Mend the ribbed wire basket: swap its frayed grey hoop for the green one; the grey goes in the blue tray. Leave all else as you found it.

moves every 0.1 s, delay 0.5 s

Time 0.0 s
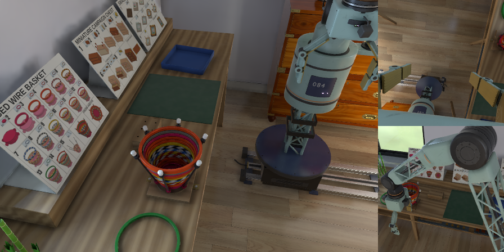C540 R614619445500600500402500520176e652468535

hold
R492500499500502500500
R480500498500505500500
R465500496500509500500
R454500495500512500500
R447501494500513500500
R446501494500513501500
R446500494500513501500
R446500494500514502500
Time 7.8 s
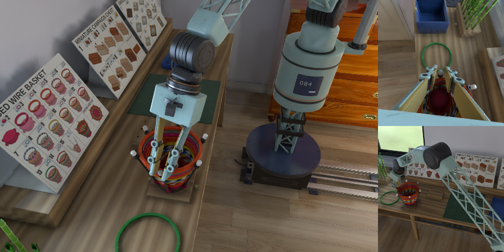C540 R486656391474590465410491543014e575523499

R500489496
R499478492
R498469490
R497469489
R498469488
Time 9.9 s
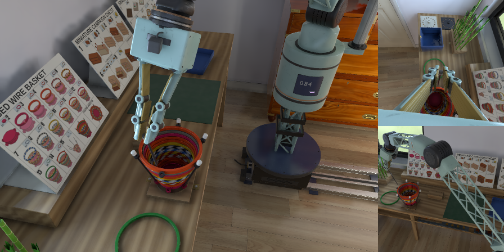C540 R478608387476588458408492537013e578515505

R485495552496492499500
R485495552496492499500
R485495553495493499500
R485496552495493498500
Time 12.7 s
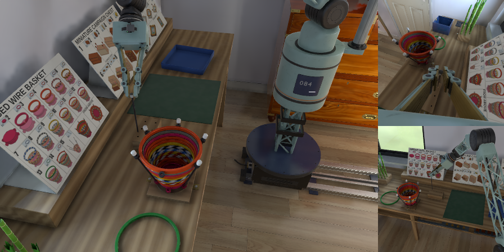C540 R454644471502571429400500497013e542515560

R500505501
R500506501
R500506500
R500506499
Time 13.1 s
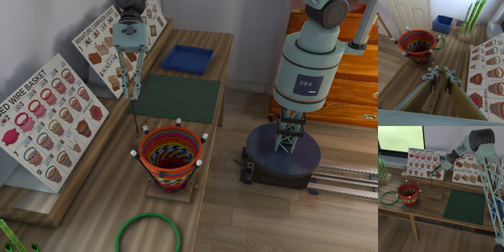C540 R453647471503571429400501497013e541516560

R500505500
R500505500
hold
hold
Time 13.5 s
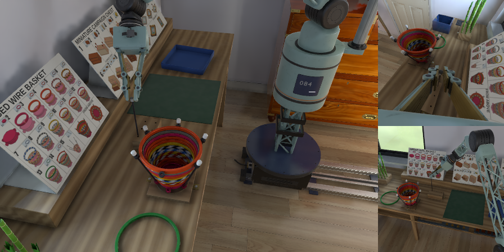C540 R453649471503571429400500497013e540517559

hold
R500508500
R500516500
R499519500
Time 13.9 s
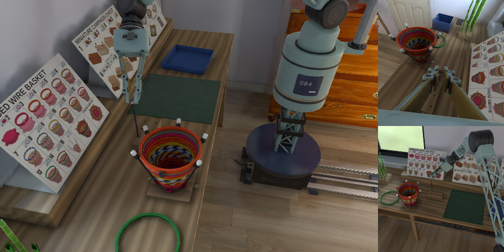C540 R453651471502571429400500497013e540518559

R500516500500500500514
R500509500
R500503500
hold
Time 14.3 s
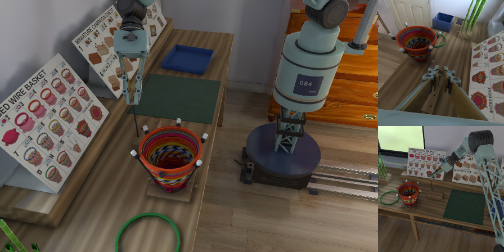C540 R453654471503571430400500497013e538520559

hold
hold
hold
hold
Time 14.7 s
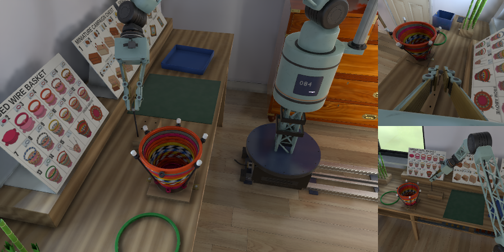C540 R453659471503571429400501497025e537523558

R500491509
R500482516500501500500
R502475510501505499500
R505478493503509497500
R509485472505513495500
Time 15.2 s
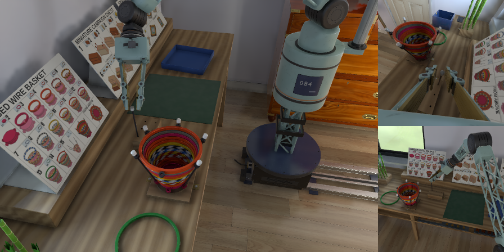C540 R453659471503571430400500497027e537522558

R510491460506516495500
R510495453506517495500
R510495453506517495500
R509494454506517495500
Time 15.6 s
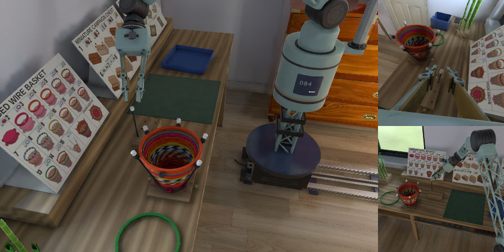C540 R454650474499572430400502504027e542515560

R510494454505517495500
R509494457505516496500
R509494459505515496500
R508495461504515496500
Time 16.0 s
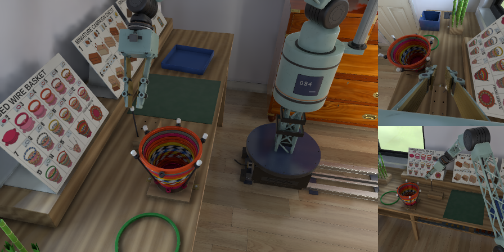C540 R458647456490577437404509527027e552510548

R508496463504514497500
R508497463504514497500
R507501461504514497500
R504506462503513497500
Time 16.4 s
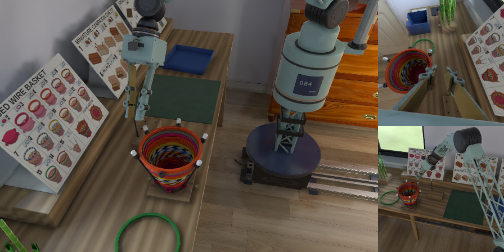C540 R462645438483583447414514549027e560509535

R500513472502508498500
R497516485
R497510496
R499503499
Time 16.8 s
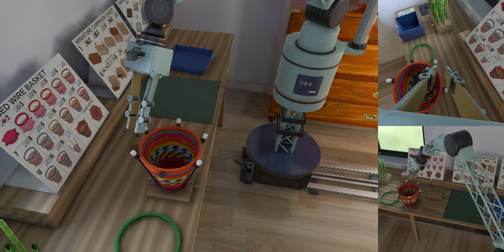C540 R466644420478588457429515568027e565512522

R500499500499500501500
hold
R500502499
R498508497
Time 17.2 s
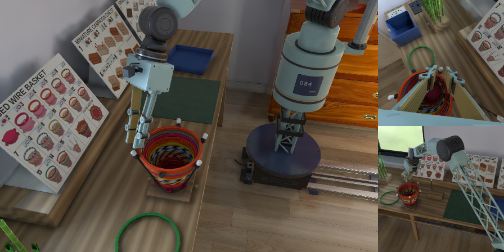C540 R465649414477589460432515572027e564519515

R496514494
R495518492
R497515493
R499508496
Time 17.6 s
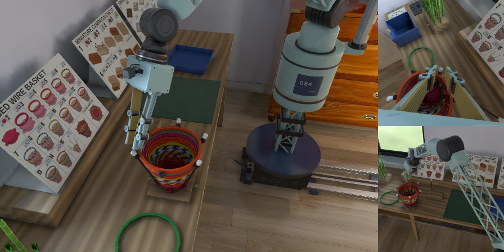C540 R465649414476588460432515572027e564518515

R500502499
hold
R500500500500500500473
hold
